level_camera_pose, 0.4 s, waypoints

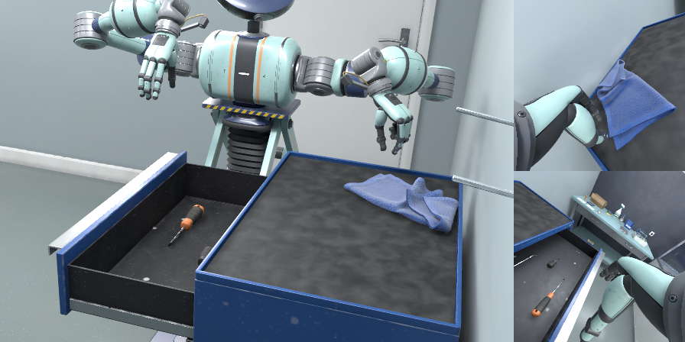R -212 438 1591, 0 100 0, -29 0 -96, 96, tips 15 -12 123, 21 106 124, 4 106 125, -13 107 122. L 359 533 1509, 2 100 -1, -69 2 72, 8, tips 15 -30 124, 16 -63 125, 6 -43 74, -10 -40 66. Camera 779, 2 38 93, 100 -6 0
R447609648500600500471500404096t500500500i500500500m500500500r500500500 L590633627502600499431502572008t500500500i500500500m500500500r500500500

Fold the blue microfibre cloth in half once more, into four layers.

L595634632502600499434501575000t500491498i501509498m500500498r500500498
